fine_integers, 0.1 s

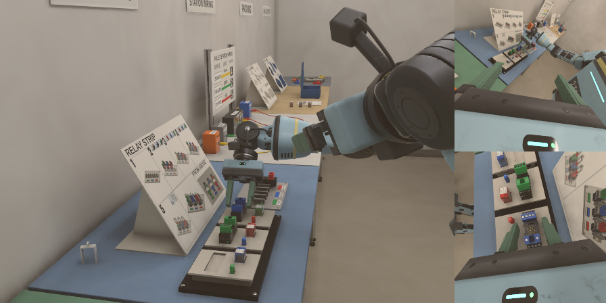R 522 -432 73, 18 67 -72, 97 -25 1, 46. L 417 179 425, 9 -94 -34, -94 -19 29, 110. Base. Camera 565 683 542, -1 -96 -28, -100 2 -3
52228,-43152,7289,-20193,-15640,-8214,4648,41670,17943,42510,16924,-11073,8879,11000,0,0,0

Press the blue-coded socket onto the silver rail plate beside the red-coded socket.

52223,-43159,6857,-20209,-15644,-8221,4648,41646,17951,42551,16922,-11074,8883,11000,10,-10,-1
